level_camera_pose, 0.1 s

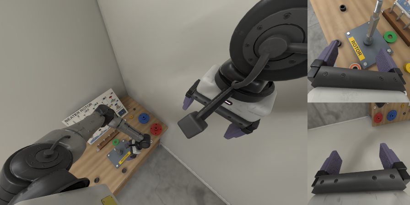R 126 217 110, 0 100 0, -74 0 67, 94. L -191 845 129, -78 55 -30, -24 19 95, 94. Base. Camera 960, 0 83 55, 100 0 0
R532554277500600500426500567094 L452711282422555470476519595094 B500500500

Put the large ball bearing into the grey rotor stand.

R532554278500600500426500567094 L455714280418555486492513599094
